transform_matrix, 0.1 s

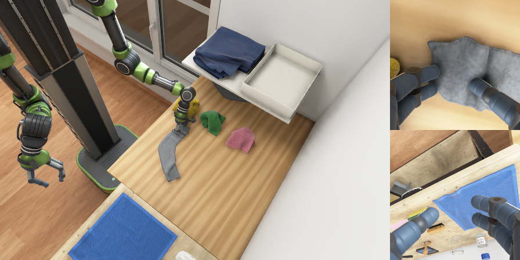R 376 -362 326, 41 -11 -91, 33 94 4, 37, tips 0 -27 146, 12 27 146, -12 27 146. L 457 275 19, 0 0 -100, 20 -98 0, 35, tips 0 26 144, 12 -26 146, -12 -27 146. Base. Camera 953 -297 1241, -30 43 -85, 77 64 5
right matrix: -0.851 0.335 0.405 0.376 0.319 0.942 -0.108 -0.362 -0.417 0.038 -0.908 0.326; gripper: 0.037; thumb: 0.000 -0.027 0.146; index: 0.012 0.027 0.146; middle: -0.012 0.027 0.146
left matrix: 0.981 0.196 0.002 0.457 0.196 -0.981 0.001 0.275 0.003 0.000 -1.000 0.019; gripper: 0.035; thumb: 0.000 0.026 0.144; index: 0.012 -0.026 0.146; middle: -0.012 -0.027 0.146
base: 0.000 0.000 0.000

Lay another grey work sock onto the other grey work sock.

right thumb: 0.000 -0.028 0.145
left matrix: 0.981 0.196 0.002 0.457 0.196 -0.981 0.001 0.274 0.003 -0.001 -1.000 0.019; gripper: 0.031; thumb: 0.000 0.025 0.144; index: 0.012 -0.024 0.145; middle: -0.012 -0.024 0.146
